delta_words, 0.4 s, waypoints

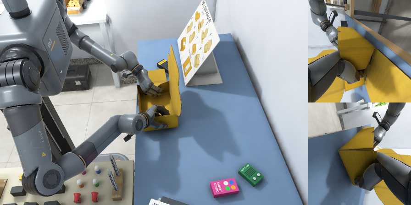R -26 891 724, 71 70 9, -10 -2 99, 19, tips 16 29 122, 25 67 124, 6 63 122, -14 66 121. L -49 909 932, 75 66 5, -8 1 100, 0, tips 17 -40 122, 24 -54 124, 6 -51 124, -13 -49 120. Base. Camera 932, -6 72 69, 100 8 0

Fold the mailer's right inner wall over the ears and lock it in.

R down 12 away 3 tipright 1 close 15t501517495i501494499m500499500r500500500 L left 1 down 11 tipaway 0 open 1t505470485i498519491m500510495r500501499 B500500500
